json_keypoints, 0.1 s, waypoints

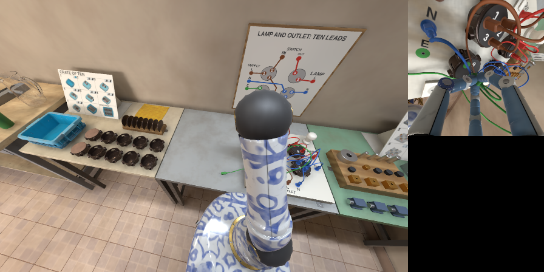R 439 -95 122, -1 -62 -78, 1 -78 62, 3, tips 0 -6 143, 11 4 144, -11 4 145. Base. Head 12 52. Camera 14 166 716, 61 12 -78, 20 -98 0
{"arm": {"points": [440.6, -20.4, 216.0, 438.8, -85.7, 114.7, 439.0, -104.1, 129.2], "thumb": [0.0, -5.8, 143.1], "index": [11.1, 3.8, 144.4], "middle": [-11.0, 3.7, 144.7]}, "base": [0.0, 0.0, 0.000], "head": [0.202, 0.900]}

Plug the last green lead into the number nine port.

{"arm": {"points": [444.2, -21.7, 214.1, 442.9, -81.9, 108.7, 443.3, -110.4, 131.3], "thumb": [0.0, -2.0, 141.5], "index": [-22.8, -5.3, 116.5], "middle": [23.0, -5.2, 116.8]}, "base": [-0.1, 0.0, 0.000]}
